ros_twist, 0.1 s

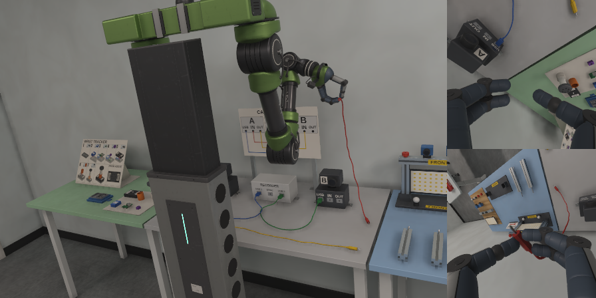R 366 -391 1271, 6 -56 -82, 29 80 -53, 8, tips 0 -11 129, 12 9 131, -12 20 130. L 368 387 1024, 30 21 -93, -70 71 -7, 29, tips 0 24 130, 12 -22 131, -12 -22 130. Base. Camera -1035 -763 1576, 80 52 -29, 51 -85 -15

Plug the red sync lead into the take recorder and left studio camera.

right_twist: {linear: {x: 0.075, y: 0.199, z: -0.106}, angular: {x: 0.18, y: -0.34, z: 0.48}}
right_gripper: {position: 0.000}
right_thumb: {thumb_x: 0.000, thumb_y: 0.000, thumb_z: 0.000}
right_index: {index_x: 0.000, index_y: 0.000, index_z: 0.000}
right_middle: {middle_x: 0.000, middle_y: 0.000, middle_z: 0.000}
left_twist: {linear: {x: 0.002, y: 0.003, z: -0.002}, angular: {x: 0.00, y: 0.00, z: 0.00}}
left_gripper: {position: 0.029}
left_thumb: {thumb_x: 0.000, thumb_y: 0.000, thumb_z: 0.000}
left_index: {index_x: 0.000, index_y: 0.000, index_z: 0.000}
left_middle: {middle_x: 0.000, middle_y: 0.000, middle_z: 0.000}
cmd_vel: {linear: {x: 0.000, y: 0.000}, angular: {z: 0.00}}
